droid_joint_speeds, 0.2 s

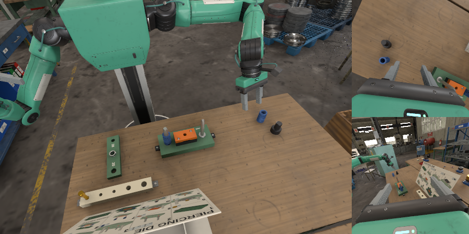R joints 27 38 16 122 -74 81 -24, 500 -272 418, 37 91 -16, 93 -38 2, 110. L joints 56 85 -58 116 -108 76 48, 521 496 186, 32 9 -94, 27 -96 0, 60. Torso joints 699. Base. Camera 963 132 697, -67 9 -74, 21 97 -8

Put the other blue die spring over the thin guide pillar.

[0.00, 0.00, 0.00, 0.00, 0.00, 0.00, 0.00, 0.00, -0.21, 0.36, -0.09, -0.17, 0.07, -0.38, 0.01, 0.46, 0.000, 0.000, 0.000, 0.00]
